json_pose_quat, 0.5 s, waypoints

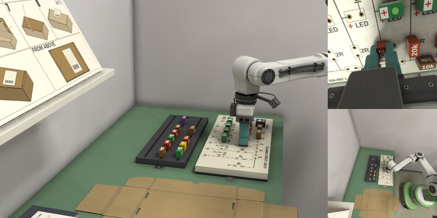R 707 -230 20, 0 0 -100, 1 -100 0, 15. Base. Camera 615 1076 530, 25 -92 -30, -97 -26 0
{"arm": {"position": [0.707, -0.230, 0.020], "rotation": [0.000, 1.000, 0.004, -0.001], "gripper": 0.015}, "base": [0.000, 0.000, 0.000]}

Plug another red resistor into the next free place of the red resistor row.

{"arm": {"position": [0.707, -0.230, 0.019], "gripper": 0.029}}
